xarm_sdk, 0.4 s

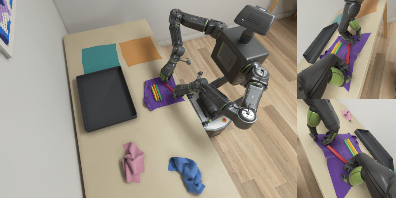R 463 -74 795, 0 2 -100, 87 50 1, 11, tips 15 34 124, 21 59 125, 4 59 125, -13 60 121, -27 62 109. L 435 75 795, -2 1 -100, -77 63 2, 10, tips 15 -34 125, 21 -59 125, 4 -59 125, -13 -60 122, -28 -62 109. Base. Camera 861 637 1835, -17 -49 -85, -95 32 0
right.set_servo_cartesian([463.2, -73.8, 795.0, 179.3, -0.8, 119.8])
right.set_gripper_position(94)
right.move_thumb(15.3, 33.7, 124.3)
right.move_index(20.8, 59.2, 125.0)
right.move_middle(3.7, 59.4, 125.1)
right.move_ring(-12.7, 59.8, 121.4)
right.move_little(-27.2, 62.3, 109.2)
left.set_servo_cartesian([435.4, 74.5, 795.2, 178.9, -0.3, -129.3])
left.set_gripper_position(85)
left.move_thumb(14.7, -34.5, 124.6)
left.move_index(20.9, -59.3, 125.4)
left.move_middle(3.9, -58.9, 125.4)
left.move_ring(-12.7, -60.2, 121.7)
left.move_little(-28.0, -62.4, 109.2)
base.move(0.0, 0.0, 0.0)

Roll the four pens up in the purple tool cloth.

right.set_servo_cartesian([455.9, -75.2, 793.1, 179.6, -0.8, 119.9])
right.set_gripper_position(121)
right.move_thumb(14.5, 29.9, 125.3)
right.move_index(20.8, 59.3, 125.1)
right.move_middle(3.7, 59.5, 125.2)
right.move_ring(-12.7, 60.4, 121.5)
right.move_little(-27.2, 62.4, 109.2)
left.set_servo_cartesian([429.1, 75.5, 794.3, 178.6, -0.4, -129.4])
left.set_gripper_position(88)
left.move_thumb(14.5, -33.9, 123.9)
left.move_index(21.0, -59.7, 125.6)
left.move_middle(3.9, -58.8, 125.5)
left.move_ring(-12.7, -60.9, 121.7)
left.move_little(-27.9, -62.3, 109.2)
base.move(0.1, -0.2, 0.0)
